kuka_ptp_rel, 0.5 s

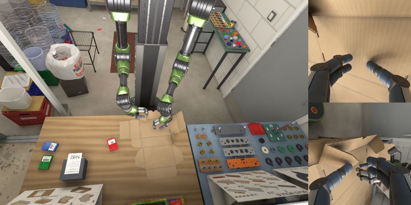R joints 1 -10 96 16 -81 -94, 399 -82 884, 4 83 -56, -8 56 82, 29, tips 0 -24 146, 12 23 147, -12 23 146. L joints -28 7 75 -21 -85 -58, 480 15 827, 13 -35 -93, 4 94 -34, 29, tips 0 23 145, 12 -23 147, -12 -24 147. Torso joints 767. Base. Camera 927 -197 1853, -54 17 -82, 13 98 12

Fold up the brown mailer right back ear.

R: PTP_REL {A1 9.01, A2 11.01, A3 -12.83, A4 -0.91, A5 -2.27, A6 -8.62}
R: GRIP(29.9)
L: PTP_REL {A1 0.04, A2 0.04, A3 -0.08, A4 0.01, A5 0.04, A6 -0.03}
L: GRIP(55.3)
L: SET_thumb({thumb_x 0.0, thumb_y 1.5, thumb_z -0.7})
